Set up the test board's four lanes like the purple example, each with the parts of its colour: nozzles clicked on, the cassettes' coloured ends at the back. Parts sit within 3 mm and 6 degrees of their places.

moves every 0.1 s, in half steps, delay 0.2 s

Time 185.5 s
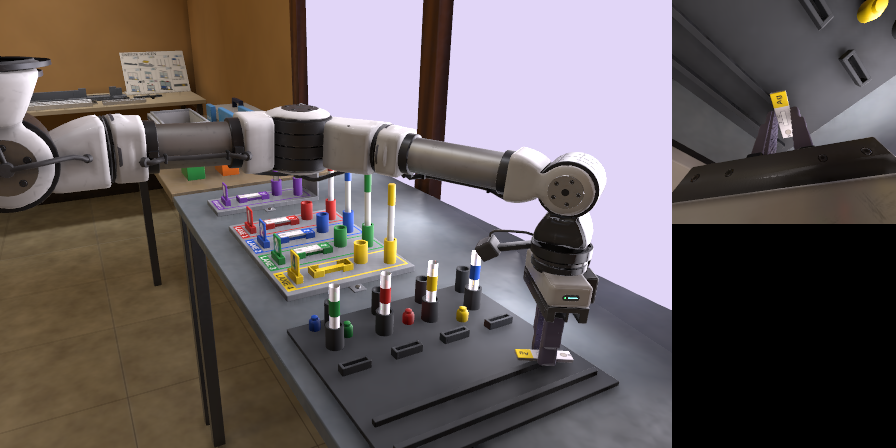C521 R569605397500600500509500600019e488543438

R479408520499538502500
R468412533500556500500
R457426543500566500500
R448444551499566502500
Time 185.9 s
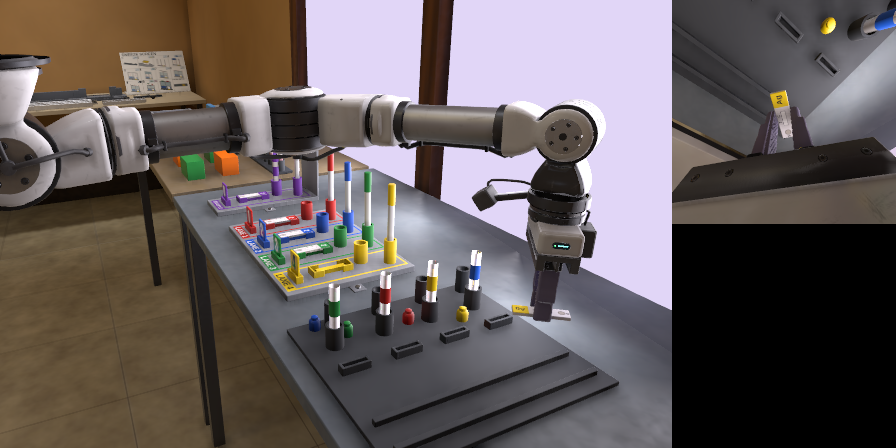C521 R566589400499600500528500596019e487537441

R441462558499568502500
R435476563500570500500
R431488566500570500500
R431498567499570502500
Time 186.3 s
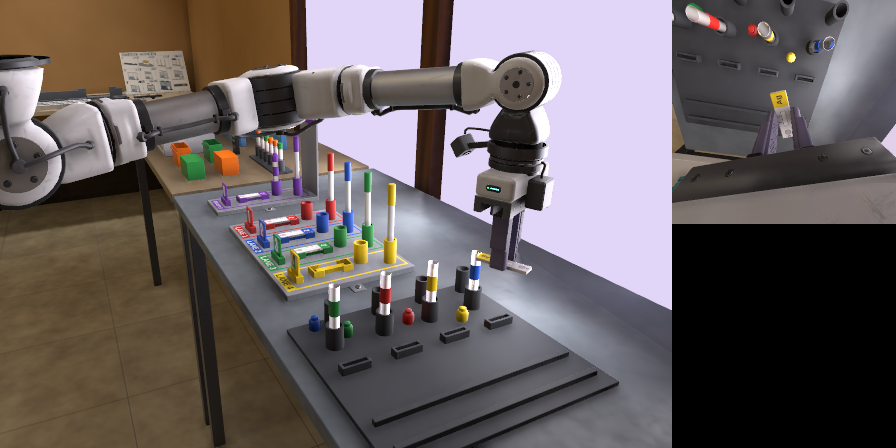C521 R555578411500600500570500572019e479531454

R431508567499570502500
R433512566499570502500
R433516566500570500500
R433520566500572500500
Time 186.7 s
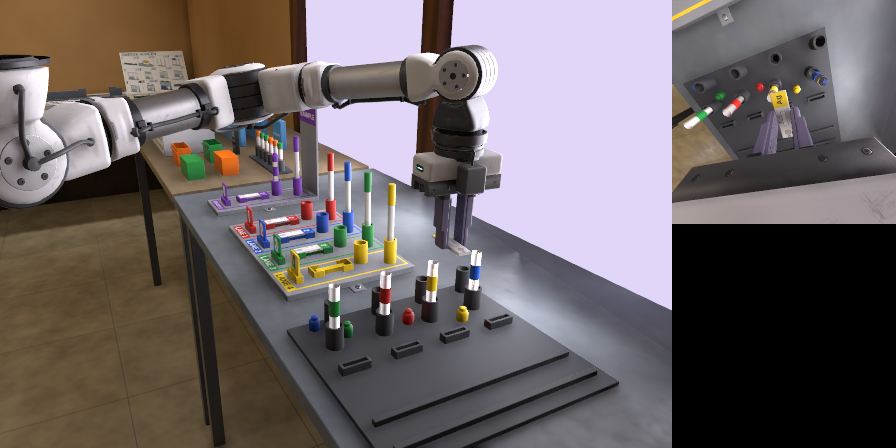C521 R540578425500600501596500529019e465531469

R432524564500572500500
R434526564500570500500
R435528563500570500500e424528535
R435530563499570502500
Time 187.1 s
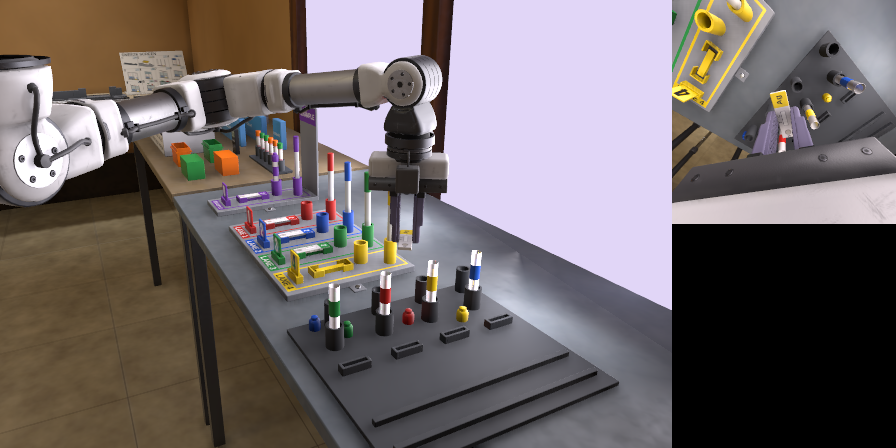C521 R526583438501600501597499478019e449535480

R435532563502572501500
R437534563502570501500
R435538563500566500500
R437540561500556500500
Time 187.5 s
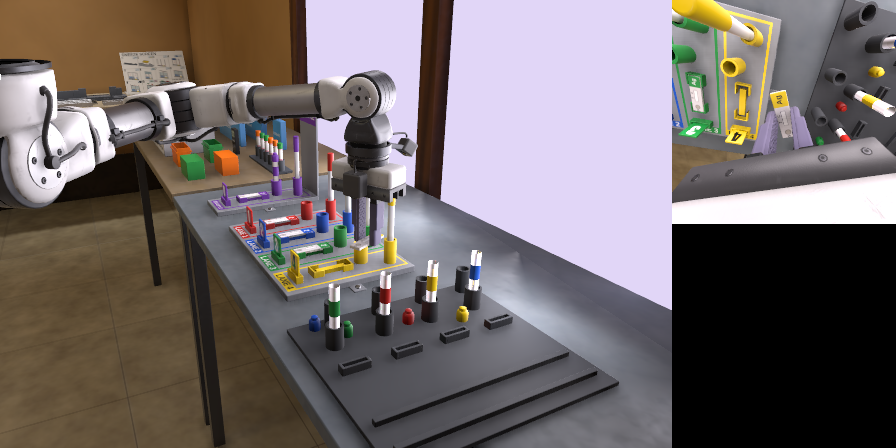C521 R513589452501600501574500433019e432540487

R448544551500540500500
R463546535500524500500
R480536518
R493524508
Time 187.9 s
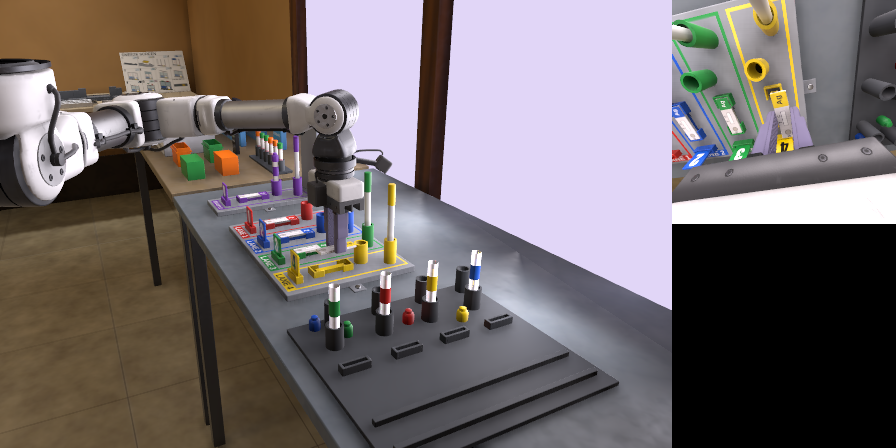C521 R501598463501600500546500411019e415545490

R499512502
R500508500
hold
hold
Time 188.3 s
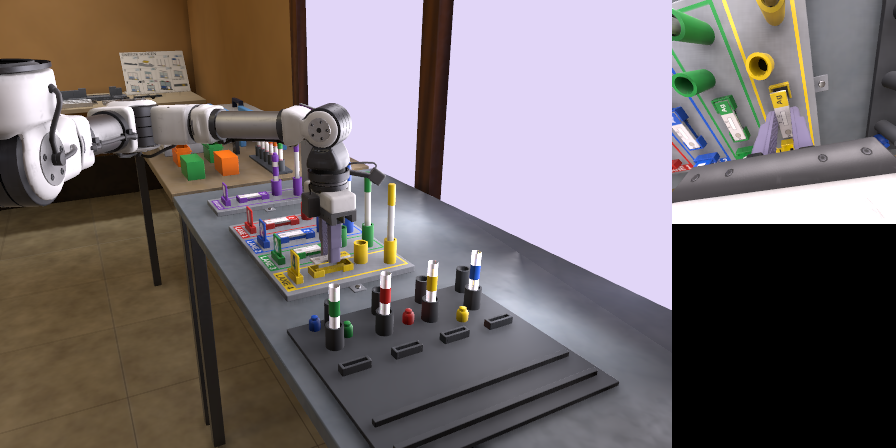C521 R499602465501600500544500410019e411547490

hold
R500502500
R501506498
R501512498
R501514498
R500514500
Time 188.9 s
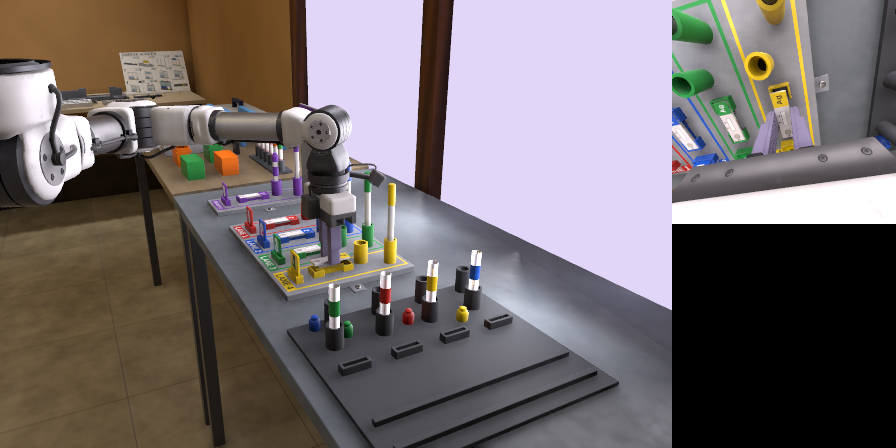C521 R499603465501600500544500410019e411548490

R500510500
hold
hold
hold
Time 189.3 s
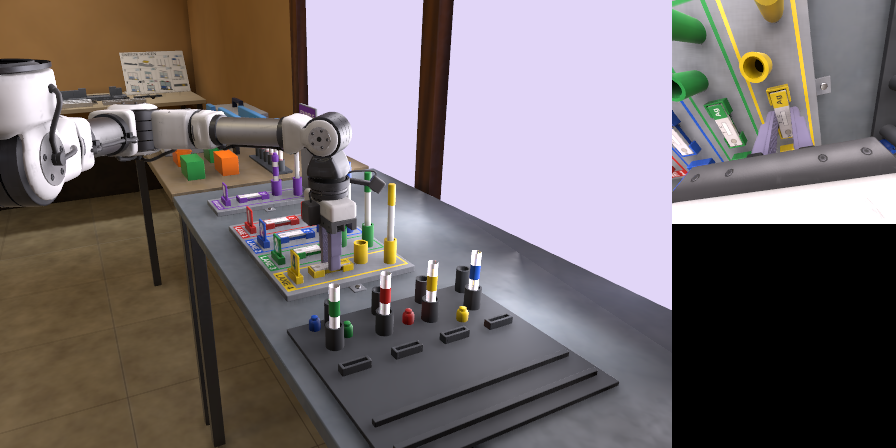C521 R499606465501600500544500410019e411549490

R500500500500500500512
hold
hold
hold
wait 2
